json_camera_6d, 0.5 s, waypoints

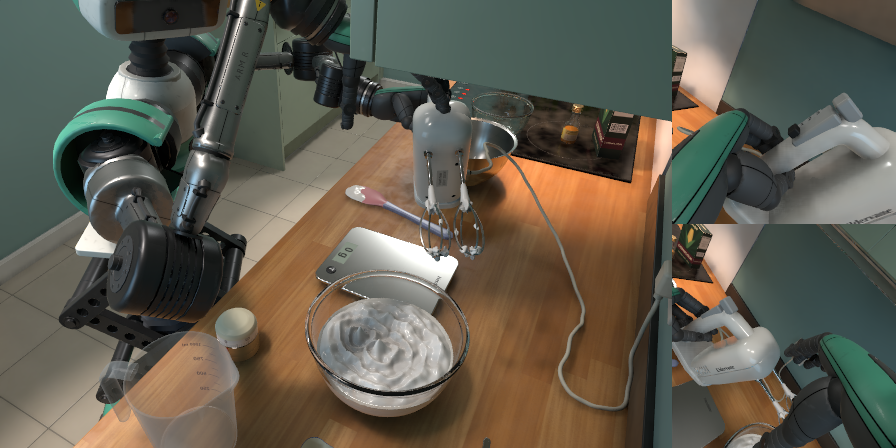R 72 -146 647, 23 77 60, 97 -24 -6, 96, tips 15 -13 123, 21 106 124, 4 107 125, -13 107 122, -28 104 102. L 169 -141 814, 43 78 -45, -90 40 -17, 0, tips 14 -40 121, 22 -52 122, 6 -47 120, -10 -44 55, -22 -42 51. Base. Camera 632, 0 -80 -61
{"right": {"position": [0.072, -0.146, 0.647], "rotation": [-0.098, -0.597, 0.797, 0.969, -0.239, -0.060], "gripper": 0.096, "thumb": [0.015, -0.013, 0.123], "index": [0.021, 0.106, 0.124], "middle": [0.004, 0.107, 0.125], "ring": [-0.013, 0.107, 0.122], "little": [-0.028, 0.104, 0.102]}, "left": {"position": [0.169, -0.141, 0.814], "rotation": [-0.046, -0.477, -0.878, -0.901, 0.400, -0.170], "gripper": 0.000, "thumb": [0.014, -0.040, 0.121], "index": [0.022, -0.052, 0.122], "middle": [0.006, -0.047, 0.120], "ring": [-0.010, -0.044, 0.055], "little": [-0.022, -0.042, 0.051]}, "base": [0.000, 0.000, 0.000]}

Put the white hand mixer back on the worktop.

{"right": {"position": [0.160, -0.189, 0.685], "rotation": [0.088, -0.588, 0.804, 0.974, -0.120, -0.194], "gripper": 0.096, "thumb": [0.015, -0.013, 0.123], "index": [0.022, 0.106, 0.124], "middle": [0.004, 0.106, 0.125], "ring": [-0.013, 0.107, 0.122], "little": [-0.028, 0.104, 0.103]}, "left": {"position": [0.185, -0.104, 0.826], "rotation": [0.063, -0.738, -0.672, -0.920, 0.219, -0.326], "gripper": 0.000, "thumb": [0.018, -0.071, 0.105], "index": [0.020, -0.041, 0.117], "middle": [0.004, -0.028, 0.103], "ring": [-0.010, -0.043, 0.056], "little": [-0.021, -0.041, 0.052]}, "base": [0.000, 0.000, 0.000]}
